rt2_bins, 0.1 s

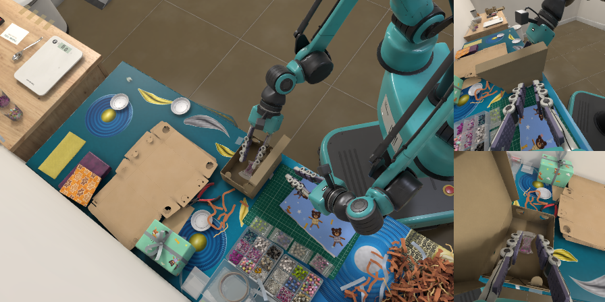R 575 101 63, 47 52 -71, 74 -67 0, 31. L 461 210 141, 45 -69 -57, -84 -55 0, 18. Camera 552 635 1241, 7 -44 -90, -98 13 -14

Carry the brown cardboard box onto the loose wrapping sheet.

0 120 120 133 128 128 126 201 128 128 128 128 128 128 215
